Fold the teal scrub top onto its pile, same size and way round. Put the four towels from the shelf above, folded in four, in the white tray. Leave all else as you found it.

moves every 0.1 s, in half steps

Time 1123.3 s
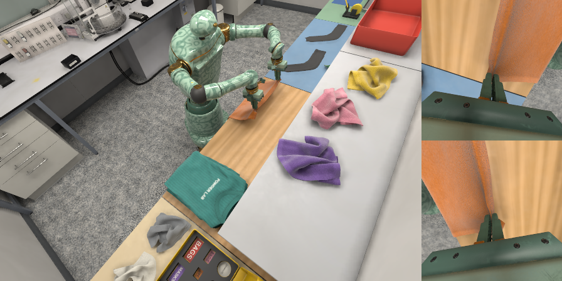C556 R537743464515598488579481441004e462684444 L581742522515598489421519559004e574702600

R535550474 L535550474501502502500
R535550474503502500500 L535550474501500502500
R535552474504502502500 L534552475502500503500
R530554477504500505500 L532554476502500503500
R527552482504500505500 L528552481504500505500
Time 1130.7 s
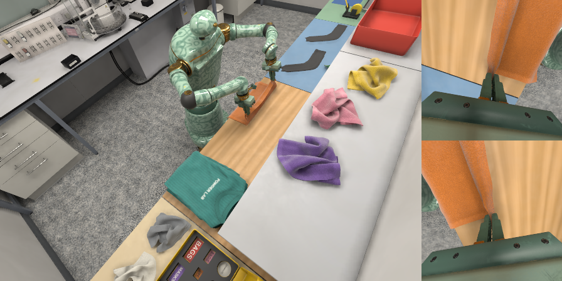C556 R523746459519597487578477442004e447685437 L572745529518597486422523558004e574703607

R452512536493500490500 L452510536493502490500
R452516536493500490500 L452514533493500490500
R452522533493500490500 L454520532492500489500
R456528531490500490500 L455528533492500489500e495524526
R458532531490500490500 L457532532492500489500
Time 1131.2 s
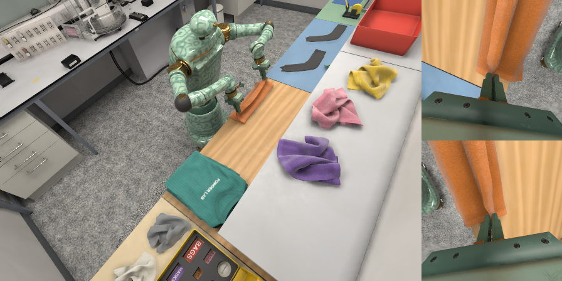C556 R511751468528594479575465444004e440688435 L560750538527594479425534557004e573706616

R460534530493500490500 L460534530493500490500
R462538529493500490500 L462536529493500490500
R464538525493500490500 L465536526493500490500
R478524517 L478524517
R492508506
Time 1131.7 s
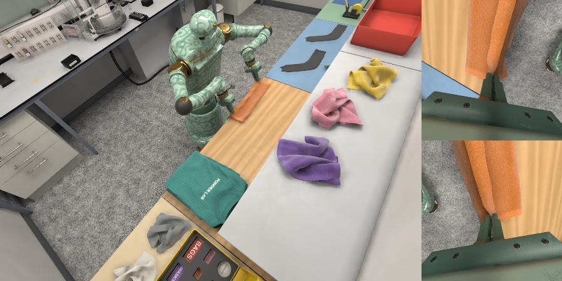C556 R502760475535590474572456446004e440692434 L551759545535590474428544554004e572713620

hold
hold
hold
hold
hold
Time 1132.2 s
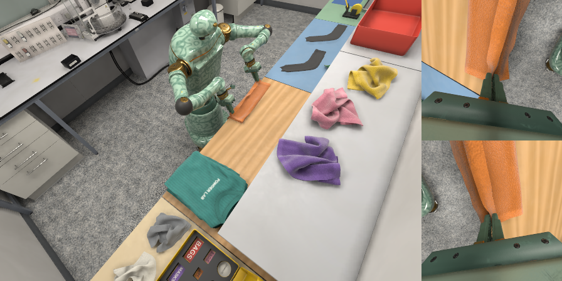C556 R502760475535590474572457446004e440692434 L551759545535590474428543554004e572713620

hold
L500500500499500498500
hold
hold
L498498501
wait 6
R500500500500500500530 L500500500500500500530
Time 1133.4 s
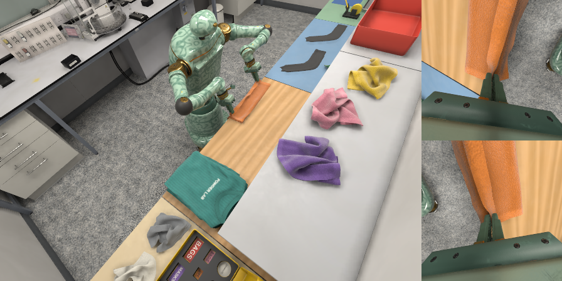C556 R502760475535590474572457446004e440692434 L551759545535590474428544554004e572713620

hold
R498498501
R498498501
L498498501
hold
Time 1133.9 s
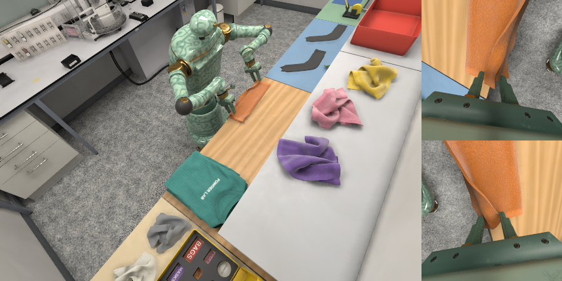C556 R502760475535590474572457446034e440692434 L551759545535590474428544554034e572713620

hold
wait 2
R486498511506500508500 L489498508507500510500
R471498522513500518500 L478498517516500521500
R465492523514500519500 L474492519516496525500
R469486518513500518500 L479486516514492522500
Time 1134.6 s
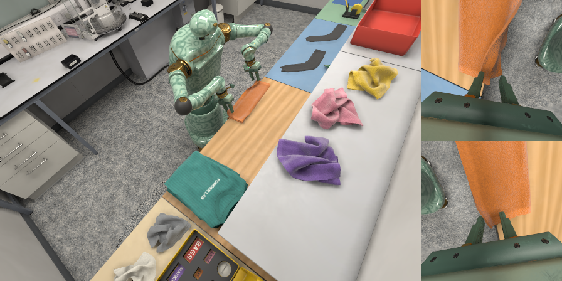C556 R498759478526595481576467443034e439692434 L548758548524595481423531556034e573710619

R476476508510500513500 L487476512509484518500
R482466499506500508500 L493468508505476516500
R484466492 L501470504502472513500
R486472488500500500500 L506476501501472512500
R490478483499500498500 L511482494500472510500
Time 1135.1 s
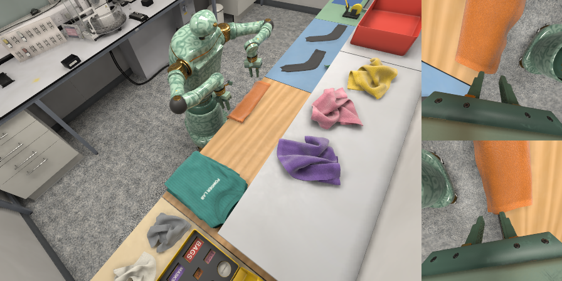C556 R493752478520597485578475442034e433688434 L547752549513599490410516540034e573703619

R492480479498500497500 L514486492499470508500
R492482479498500497500 L514490492496470508500
R492482479498500497500 L515490494496470508500
R492482479498500497500 L517490492498470507500
R490482477498500497500 L516490491498470507500
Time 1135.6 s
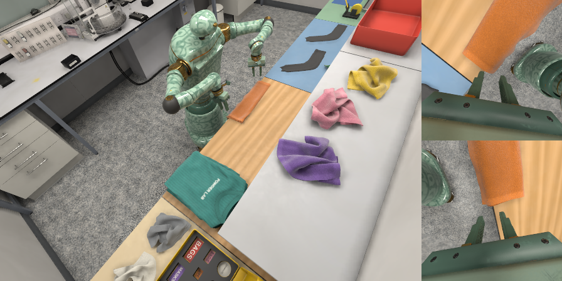C556 R491748473523596484577472443034e424687433 L550749548509599490402510516034e573700619

R490480477498502497500 L514488492496470508500
R491482482496500498500 L512488493496472508500
R494490489 L509494496498484504500
R496496495499500498500
hold
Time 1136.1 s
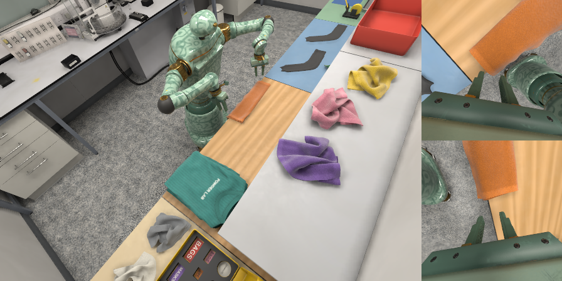C556 R489744468525595482576469443034e419686433 L553747546505599489400505495034e573699620

L498498501500500500500
hold
hold
hold
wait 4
L500500503
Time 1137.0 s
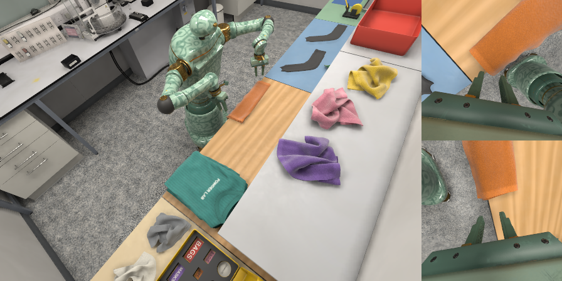C556 R489744468525595482576469443034e419686433 L553747546505599490400505495034e573698620

L501500504 B500498500
L505498506 B500496500
L506498508 B500495500
L507498512 B500493500
L509500516 B500491500
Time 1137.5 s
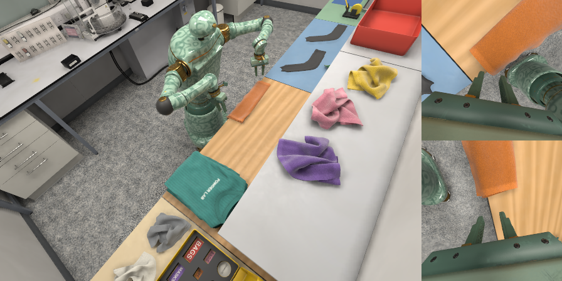C556 R487744467525595482576469443034e417686432 L554747546505599489400505495034e572699621

L512500516 B500490500
L513498518 B500489500
L514498522 B500487500
L515498524 B500486500
L515500524 B500485499
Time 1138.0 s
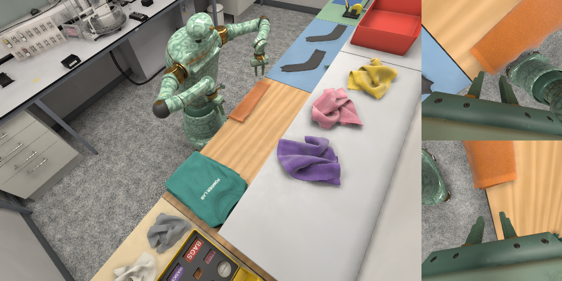C556 R483744461525595482576469443034e413686427 L554747546505599489400505495034e566699622

L518500524 B500484499
L519500526 B500484500
L519498528 B500484500
L519498528 B500483500
L519500528 B500483500
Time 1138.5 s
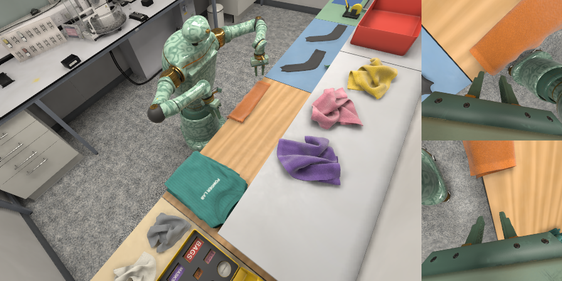C556 R478744454525595482576469443034e408686420 L553747546505599489400505495034e558700623

L519500526 B500483500
L519498526 B500484500
L519498526 B500485500
L516500525 B500486500
L514500522 B500486500
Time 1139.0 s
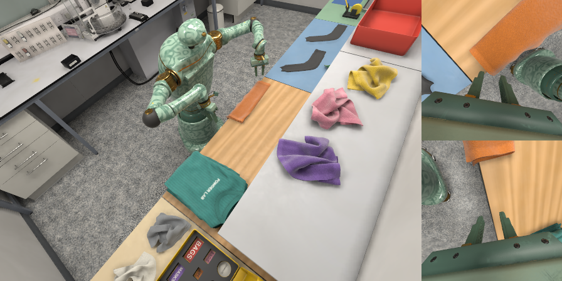C556 R473744447525595482576469443034e403686413 L554747546505599489400505495034e550700624

L513498520 B499487500
L512498519 B499489499
L510500517 B500491499
L510500513 B500492500
L507500510 B500494500
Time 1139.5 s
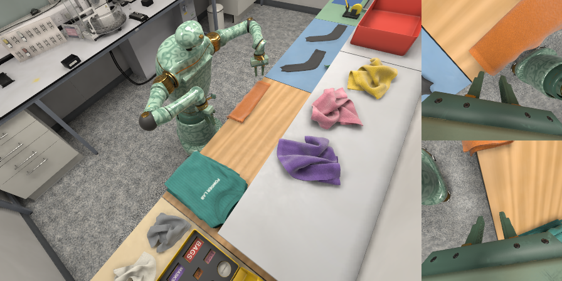C556 R470744443525595482576469443034e399686409 L553747545505599489400505495034e544700623

L503498508 B500496500
L502498506 B500497500
L502500503
R500500500
hold
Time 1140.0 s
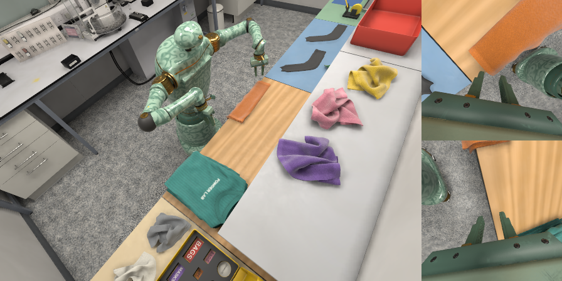C556 R469744442525595482576469443034e399686408 L553747545505599489400505495034e543700623

hold
hold
L502504499500486503512
L505510496502472506500
L509514496500466507500
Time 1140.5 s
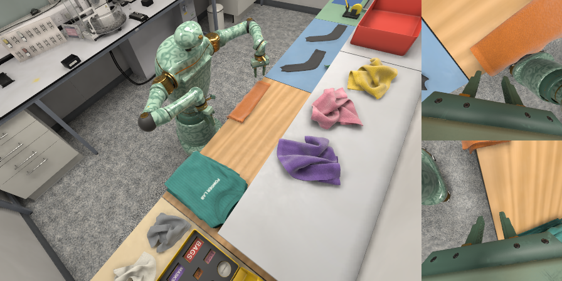C556 R469744442525595481576469443034e399686408 L554748545504599490401502485046e543700622

L508514494500466507500
L506514495500466507500
L506514495502466506500
L509512496502466506500
L508512494500468507500
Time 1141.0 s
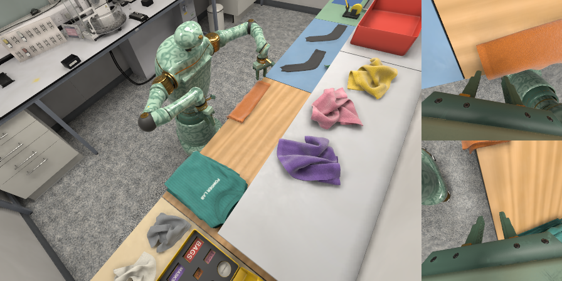C556 R469744442525595482576469443034e399686408 L556752543500600492412496453046e545701619

L506514495500468507500
L506514495500466507500
L506512495500466507500
L506512495502466506500
L508514497502466506500
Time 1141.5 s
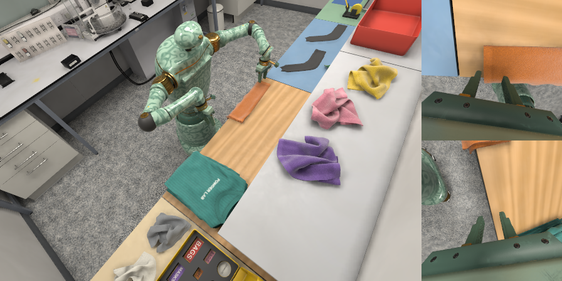C556 R469744442525595481576469443034e399686408 L558756542495600492431491428046e546702617

L506512495499470506500
L505508496500482503500
hold
L500498500500498500500
hold
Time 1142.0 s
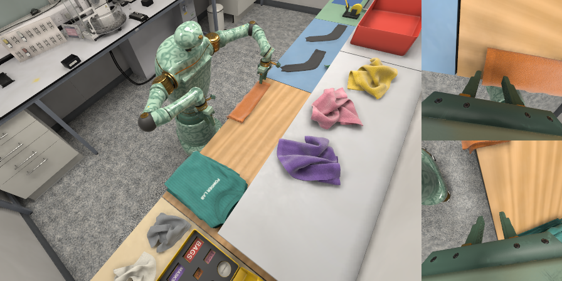C556 R469744442525595482576469443034e399686408 L559757541494599492440490420046e546702616

hold
L494516505
L488532507
L489534506
L495524504
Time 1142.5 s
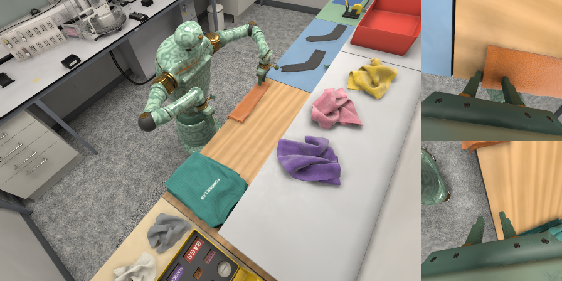C556 R469744442525595482576469443034e399686408 L558763542494599492440490420046e546704617

L498514501
hold
hold
hold
hold
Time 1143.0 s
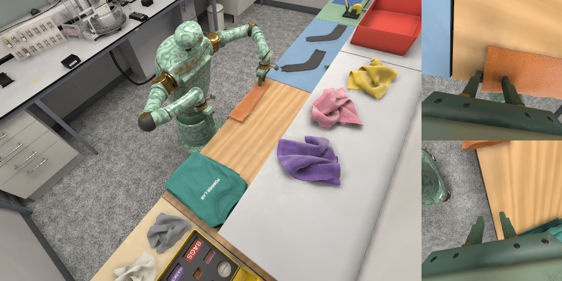C556 R469744442525595482576469443034e399686408 L558764542494599491440489420046e546705618

L498504501500500500460
L498504501502500499460
L500504503503500500490
L501508504503500500495
L501506502500500500490
